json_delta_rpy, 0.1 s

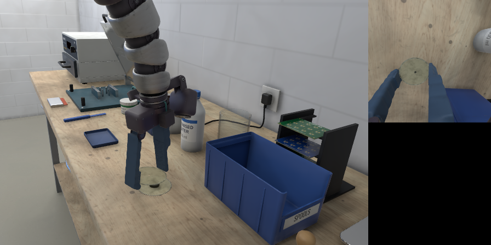R 619 48 36, 14 6 -99, 93 33 15, 85. Camera 321 -526 416, 50 79 -37, 85 -52 4

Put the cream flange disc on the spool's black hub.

{"arm": {"position": {"x": 3.8, "y": -1.9, "z": -5.3}, "grip": 0.71}}
